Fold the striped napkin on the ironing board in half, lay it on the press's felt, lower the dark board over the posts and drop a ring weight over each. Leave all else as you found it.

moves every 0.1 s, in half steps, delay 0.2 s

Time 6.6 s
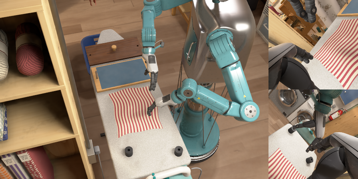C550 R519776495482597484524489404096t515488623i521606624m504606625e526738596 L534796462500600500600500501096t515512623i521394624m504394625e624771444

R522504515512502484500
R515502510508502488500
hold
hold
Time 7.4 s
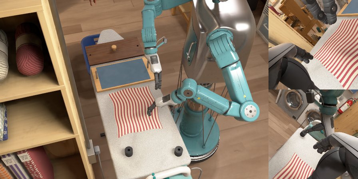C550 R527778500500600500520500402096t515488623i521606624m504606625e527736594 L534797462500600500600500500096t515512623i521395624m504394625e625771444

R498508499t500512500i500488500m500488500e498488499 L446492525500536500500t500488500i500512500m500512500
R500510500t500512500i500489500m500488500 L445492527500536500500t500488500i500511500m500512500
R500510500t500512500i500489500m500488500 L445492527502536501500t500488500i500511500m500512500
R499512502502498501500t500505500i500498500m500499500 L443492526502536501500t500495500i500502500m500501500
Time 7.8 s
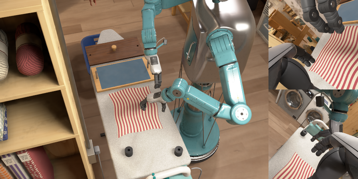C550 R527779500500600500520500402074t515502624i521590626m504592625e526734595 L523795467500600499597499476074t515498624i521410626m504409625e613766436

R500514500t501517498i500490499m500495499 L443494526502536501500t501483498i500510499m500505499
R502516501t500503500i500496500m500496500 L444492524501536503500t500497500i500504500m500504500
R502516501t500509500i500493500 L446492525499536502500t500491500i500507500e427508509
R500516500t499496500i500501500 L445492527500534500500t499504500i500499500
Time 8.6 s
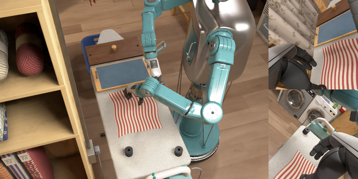C550 R527785500500600500521501402049t515515624i521579625m504580625e527737594 L499792478500600500572500431050t515485624i521421625m504420625e581762434

R500510500 L443492526500536500500
R500508500 L443492526500536500500
R500506500 L446492525499536502500
R500506500 L451492523499532502500
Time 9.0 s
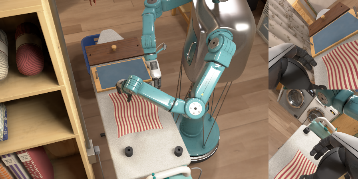C550 R527788500500600500521500402050t515514624i521580625m504580625e527739594 L489791483500600500554500416051t515486624i521421625m504420625e564763443

R500504500 L459494520500526500500
R500502500 L477496511500514500500
L492498503
L501500498499500502500
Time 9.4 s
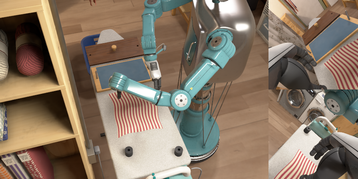C550 R527789500500600500521500402050t515514624i521580625m504580625e527739594 L478789488500600500531500405051t515486624i521420625m504420625e550760452

hold
L500500500
Le501492494
Le503480484
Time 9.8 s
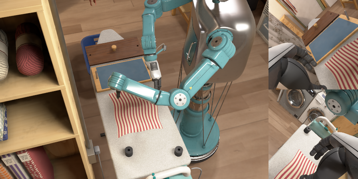C550 R527789500500600500521500402050t515514624i521580625m504580625e527739594 L478789488500600500530500405051t515486624i521420625m504420625e548760453

Le502470477
Le503466475
Le502466477
Le503466479
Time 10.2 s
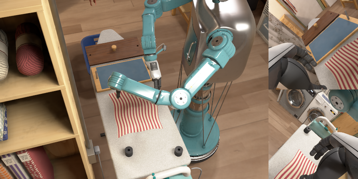C550 R527789500500600500521500402050t515514624i521580625m504580625e527739594 L478789488500600499530500405051t515486624i521420625m504420625e549756450

Le502468483
hold
hold
hold
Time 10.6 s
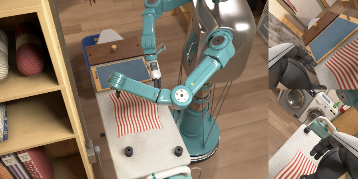C550 R527789500500600500521500402050t515514624i521580625m504580625e527739594 L477789488500600500530500405051t515486624i521420625m504420625e549749446

R500504500 L500504500
R500516500e503536499 L500516500e498524504
R500530500e503568499 L500530500e497550505
R500544500e504582497 L500546500e497566507
R498552499e504580497 L497554501e497566507
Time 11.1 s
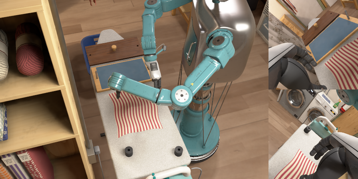C550 R527790500500600500521500402050t515514624i521580625m504580625e527742594 L477790488499600500530500405051t515486624i521420625m504420625e549750446

R500552500e504574497 L500552500e497562505
R500546500e501564498 L500544500e496556503
R500540500501500498500e499558497 L500540500e497552501
R500540500e496556498 L500540500501500498500e496550500
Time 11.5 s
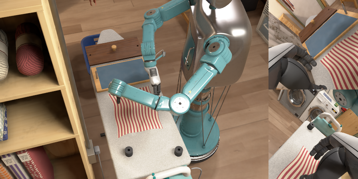C550 R527801500500600500521500402050t515514624i521580625m504580625e528759594 L477801488500600500530500405051t515486624i521420625m504420625e549764447

R500542500e496558498 L500542500e496552500
R500540500e496560498 L500542500e496554500
R500542500e499562497 L500542500e497556501
R500538500e497560496 L500538500e498552499
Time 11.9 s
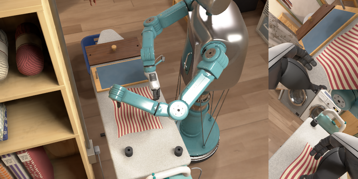C550 R527810500501600501521500402050t515514624i521580625m504580625e528772593 L477810488500600500530500405051t515486624i521420625m504420625e548775447

R500530500499500502500e495556496 L500530500e496550498
R503518499e498544495 L500516500499500502500e496538498
Re502522496 Le497520501
hold
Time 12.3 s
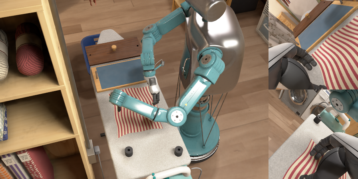C550 R527818500500600500521500402050t515514624i521580625m504580625e527784593 L477818488500600500530500405051t515486624i521420625m504420625e548787447

L502500501
hold
hold
R499526502e497498507 L500528500
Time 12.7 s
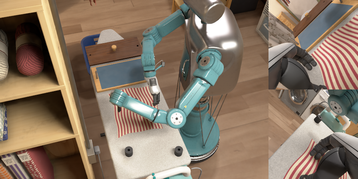C550 R528818500500600500521500402050t515514624i521580625m504580625e527787592 L477818488499600500530500405051t515486624i521420625m504420625e547789447

R499550502e492496512 L500552500
R497560501500502500500e492496512 L498562499501502498500
R498556499e496498509 L498556499
R500542500e497498505 L500542500
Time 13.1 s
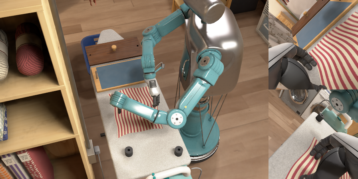C550 R527823500500600500521500402050t515514624i521580625m504580625e527787593 L478823488500600500530500405051t515486624i521420625m504420625e548791448

R500526500e498498504 L500528500
R498512499 L500512500
R499508502 L500508500
hold
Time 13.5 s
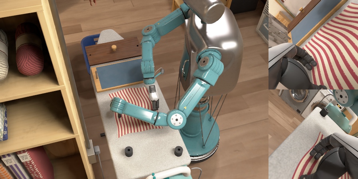C550 R527832500500600500520500402050t515514624i521580625m504580625e526786595 L477832488500600500529500404051t515486624i521421625m504420625e549794449

hold
R497506501t500505500i500495500m500495500 L498506499t500494500i500505500m500504500
R497504501
Rt500505500 Lm500505500
Rt500505500i500495500m500495500 Lt500495500i500505500m500504500
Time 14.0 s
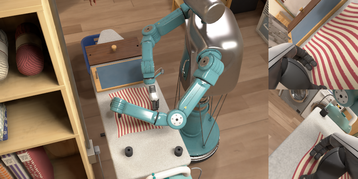C550 R527832500500600500520500402048t515515624i521578625m504578625e526786595 L477832488500600500529500404048t515485624i521422625m504422625e549794449

Rm500496500 Lm500504500
Rt500504500i500496500m500495500 Lt500495500i500505500m500504500
Rt500505500i500495500m500495500 L501506498i500505500m500504500
Rm500495500 Lt500495500i500505500m500504500
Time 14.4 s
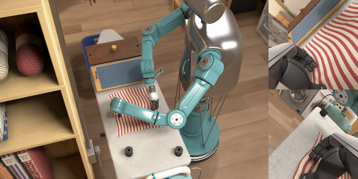C550 R527832500500600500520500402040t515518624i521573625m504573625e526786595 L477832488500600500530500404042t515483624i521426625m504427625e549794449

Rt500505500i500495500m500495500 Lt500495500i500505500m500504500
Rt500506500i500495500m500495500e496492500 Lt500495500i500506500m500504500
Ri500494500m500495500 Lt500494500i500506500m500504501
Rt500506500i500494500m500495500 L501506498t500494500i500506500m500504501
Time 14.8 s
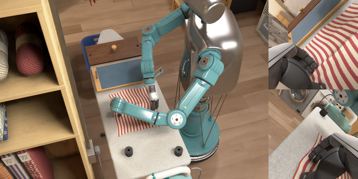C550 R527832500500600500520500402034t515520625i521570626m504567625e526786595 L477832488500600500530500404036t515480625i521428626m504431625e549794449

Rt500506500i500494500m500495500 L501506498t500494500i500507500m500505500
Rt500507499i500493499m500495500e496490500 Lt500494499i500508499m500506499
Rt500507499i500493499m500495500 Lt500494499i500506499m500506499
Rt500507499i500493499m500495500 Lt500495500i500502499m500505500
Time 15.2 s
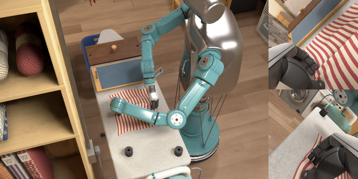C550 R527832500500600500520500402024t515524625i521566626m504561625e525784595 L477832489500600501529501404026t515475625i521433626m504436626e549794449

R500504500i500495500m500495500 Lm500505500
Rt500505500i500495500m500495500 Lt499497500m500505500
Rt500505500i500495500m500495500 Lt499495500m500505500
Rt500505500i500494500m500495500 L500504500m500505500
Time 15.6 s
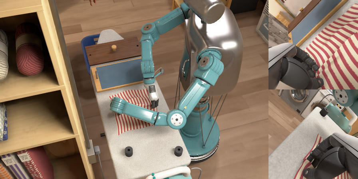C550 R527832500500600500520500402011t515530624i521558626m504554625e524783595 L477832488500600501530501404014t516468624i521436625m504443625e549794449

Rt500505500i500494500m500495500 Lt500495500m500505500
R501498503t500505500i500493499m500496500 L500500500t500494500m500505500
R501482503t500505500i500492498 L501482498t500494500m500506500
R500462500t500506500 L499462497t500494499
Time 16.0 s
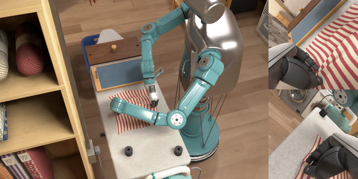C550 R527832500500600500520500402001t515535624i521554626m504549626e524783595 L477832489500600500529500404008t515465625i521436625m504448626e549794449

R500452500t500507499 L498452499t500493500
R502456501t501507498i499495498m500496498e489468499 L500456500t500493499
R500474500t502514495i499491496m500494497e491474500 L500474500t499493499
Rt502519493i498487495m501492496 Lt499494498i500502499m500504497
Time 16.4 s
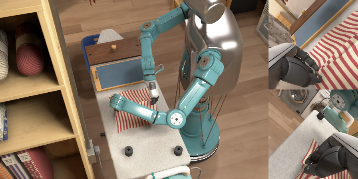C550 R527824500500600500520500402000t514536626i522550626m504549627e523780595 L477825488500600500529500404003t516461626i521436625m504450627e548792448

Rt502520493 L500500500t500490496i500505499m500506497
Lt501484494i499509498m501508496
Ri498487495 Lt500483493i499509498m501509496
hold
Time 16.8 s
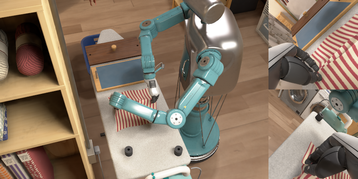C550 R527822500500600500520500402000t514537625i522549625m505548626e522777595 L477822488500600500529500404000t517457625i521438625m504450627e548791448

hold
Lm500507496
R500498500 L500498500
R499478502 L499478502
R499452506500498500500e487456505 L498452504500498500500
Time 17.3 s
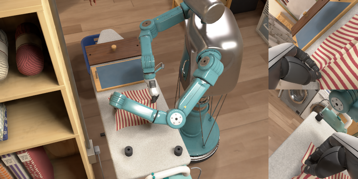C550 R527822500500600500520500402000t514536625i522549625m505548626e522777595 L477822488500600500530500404000t518454624i520439625m504453626e548791448

R497426510e480428508 L496426505t499488495
R497408512500498500500e482414514 L495410506500498500500
R498400513e488406512 L496400509500496500500
R498402514501496498500e494400513 L496402509
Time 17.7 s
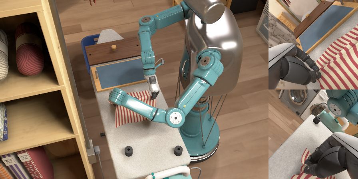C550 R527813501500600500521500402000t514536625i522549625m505548626e519768596 L477813489500600500530500405000t518453623i520439625m503455625e546787448

R494434531e493430528 L491434524500498500500m501504498
R487476549500498500500e490472548 L485476546
R484520561e487514560 L482520560500498500500
R482548565e488542563 L481548562500498500500
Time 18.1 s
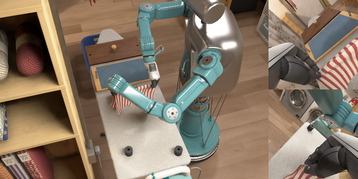C550 R526794505500600500523500403000t514536625i522548625m505548626e517750600 L476794492500600500532500405000t518453623i520439625m504455625e539780449

R483564563 L481564562
R481566562 L481566562
R483566563 L482566565
R485566564 L483566563
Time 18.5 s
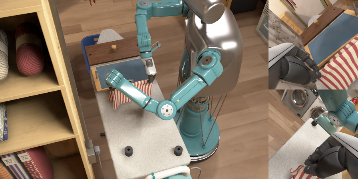C550 R522802519500600500523500403000t514536625i522548625m505548626e515756613 L472802505501600500533500406000t518453623i521439625m504455625e536784456

R481564566 L482562565
R480560570 L482560569
R480548575e514522567 L479548576
R480536579e517512570 L477536580
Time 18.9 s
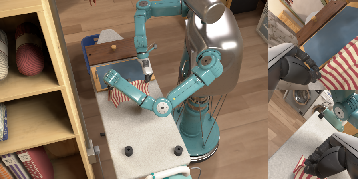C550 R518816532500600500523500403000t514536625i522548625m505548626e516765627 L468816518501600500533500406000t518453623i521439625m504455625e533790465

R478524583e521508572 L477522584
R476514586 L475512588
R475506588 L475506590
R476504586 L475504588
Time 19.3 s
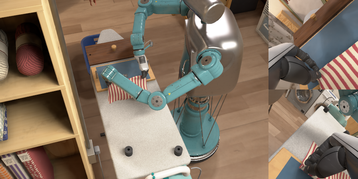C550 R514824549500600500523500403000t514536625i522548625m505548626e520769642 L464824535501600500533500406000t518453623i521439625m504455625e529791478

R479506581 L478504583
R481506573 L481506573501496503500
R482506560 L482506560501488503500
R486506549e517494528 L486506549500482500500
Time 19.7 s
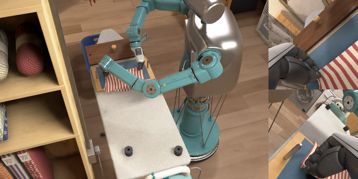C550 R509826567500600500523500403000t514536625i522548625m505548626e526770656 L459826554501600500533500406000t518453623i521439625m504455625e523787494

R488508543 L486506542500480500500
R490508540 L488508539501480503500e497492525
R494506526 L494506526501486503500e497494512
L497504510
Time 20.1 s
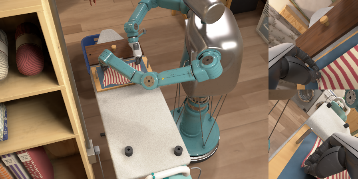C550 R506827579500600500523500403000t514536625i522548625m505548626e531769663 L455827565501600500543500410000t518453623i521439625m504455625e522785504

L497504501500498500500
R500500500
hold
Rt502518493i498491496m499495496 Lt498490496i500506498m501501499
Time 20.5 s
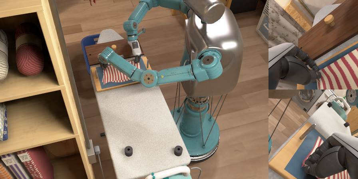C550 R505827582500600500523500403000t514536625i522548625m505548626e532769665 L455827569500600500549500413000t518454623i521439625m504456625e522784505

R499502502t502506497i499503500m499506499 L499502502t497504499i500498499m500488501
R498502504t501490499i500519501m499519500 L497504505t497524501i500486500m500475502
R497500505t502483499i500525501m500522500 L497504505t497531502i500481501m500463503e495488502
R497498505t501481500i500525499 L499500506t497532501i500483501m500471500e494486499
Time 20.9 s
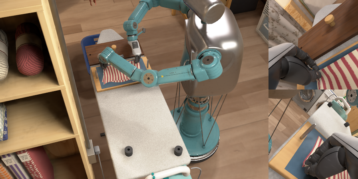C550 R505828582500600500523500403000t513536625i521549625m504551625e532769665 L454827569500600500549500413000t519454623i521438625m504452624e522784505

R498498504t500488500m500512499 Lt499517500m500485499e495488497
R498500504i500506499m500507500 L500500504i500497500
R499500506t500499500i500501500 L497500505
R500492504 L499492506
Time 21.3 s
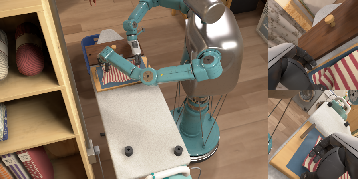C550 R504827583500600500523500403040t515519624i521575625m504572625e533769666 L454828570500600500549500413053t515487625i521419626m504419625e521782506

R499472502 L499466502e492480494
R498450499 L500438496e487470485
R497436501 L503412488e485464475
R492436507500502500500 L508410469
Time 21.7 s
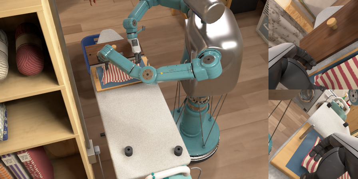C550 R504824584500600500523500403042t515518624i521575625m504575625e533768666 L454823571500600500549500413054t515488625i521419626m504419626e521779506

R479450516500512500500 L518436435501496498500
R466466526500522500500 L525468406501492498500
R454482536501528498500 L530490392501492498500
R447494541501532498500 L530498390499492497500
